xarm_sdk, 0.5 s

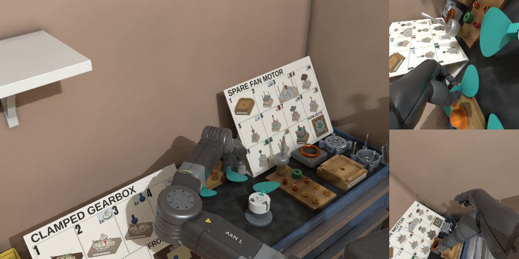R 330 -308 376, 83 35 -43, 38 -92 -1, 96, tips 15 -12 123, 21 106 124, 4 106 125, -13 107 122, -28 104 102. L 618 142 65, 39 12 -91, -31 95 0, 0, tips 15 -36 124, 16 -59 126, 6 -44 69, -10 -40 61, -21 -40 55. Base. Camera -369 597 886, 80 -28 -53, -35 -94 -3
right.set_servo_cartesian([330.4, -307.7, 376.2, -178.4, -64.4, 21.0])
right.set_gripper_position(850)
right.move_thumb(14.9, -12.0, 123.1)
right.move_index(21.1, 105.6, 124.2)
right.move_middle(3.9, 106.3, 125.3)
right.move_ring(-12.6, 106.7, 121.6)
right.move_little(-28.2, 104.4, 102.2)
left.set_servo_cartesian([618.0, 142.2, 65.5, -179.8, 24.3, -162.1])
left.set_gripper_position(3)
left.move_thumb(15.3, -35.8, 124.2)
left.move_index(16.0, -58.7, 125.5)
left.move_middle(6.0, -43.6, 69.0)
left.move_ring(-9.6, -40.4, 61.0)
left.move_little(-20.6, -39.9, 55.3)
base.move(0.0, 0.0, 0.0)

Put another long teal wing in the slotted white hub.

right.set_servo_cartesian([330.6, -308.1, 376.0, -178.5, -64.4, 21.0])
left.set_servo_cartesian([559.9, 134.2, 118.6, -180.0, 22.4, -162.5])
left.set_gripper_position(1)
left.move_thumb(16.2, -47.2, 120.7)
left.move_index(17.7, -47.6, 121.9)
left.move_middle(6.1, -43.7, 63.8)
left.move_ring(-9.6, -40.8, 57.8)
left.move_little(-20.8, -40.6, 52.4)
base.move(0.1, -0.2, 0.0)
